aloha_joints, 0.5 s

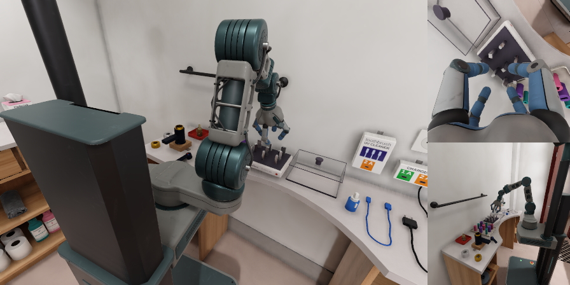R joints 91 -90 8 115 8 34 -89, 489 -219 978, 39 -13 -91, 16 98 -7, 60, tips 0 -40 157, 39 0 158, 0 39 158, -39 0 158. Torso joints 571. Base. Camera -326 -307 1351, 81 36 -47, 41 -91 1
[1.591, -1.563, 0.132, 2.000, 0.141, 0.598, -1.553, 0.38, 0.000, -0.040, 0.157, 0.039, 0.000, 0.158, 0.000, 0.039, 0.158, -0.039, 0.000, 0.158, 0.571, 0.000, 0.000, 0.000]

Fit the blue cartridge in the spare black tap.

[1.683, -1.347, 0.244, 1.823, 0.113, 0.793, -1.843, 0.38, 0.000, -0.040, 0.157, 0.040, 0.000, 0.157, 0.000, 0.040, 0.158, -0.039, 0.000, 0.158, 0.573, 0.000, 0.000, 0.000]
